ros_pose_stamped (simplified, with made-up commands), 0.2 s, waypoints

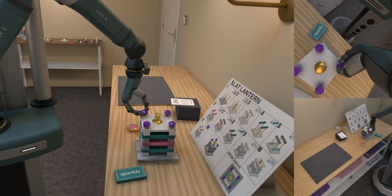R 70 503 157, 21 57 -80, -28 -75 -60, 15, tips 14 32 124, 22 61 125, 4 62 126. Base. Camera 766 121 545, -80 46 -39, 48 88 5
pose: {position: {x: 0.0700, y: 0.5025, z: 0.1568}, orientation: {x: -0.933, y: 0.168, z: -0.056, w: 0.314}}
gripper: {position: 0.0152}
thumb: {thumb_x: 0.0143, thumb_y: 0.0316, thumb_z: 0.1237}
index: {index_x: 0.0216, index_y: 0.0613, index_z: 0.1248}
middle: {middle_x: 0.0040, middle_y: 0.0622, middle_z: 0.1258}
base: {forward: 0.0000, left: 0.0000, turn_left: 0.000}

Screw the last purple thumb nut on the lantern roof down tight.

pose: {position: {x: 0.0681, y: 0.5053, z: 0.1546}, orientation: {x: -0.889, y: 0.329, z: -0.110, w: 0.299}}
gripper: {position: 0.0005}
thumb: {thumb_x: 0.0153, thumb_y: 0.0367, thumb_z: 0.1224}
index: {index_x: 0.0214, index_y: 0.0579, index_z: 0.1237}
middle: {middle_x: 0.0040, middle_y: 0.0590, middle_z: 0.1246}
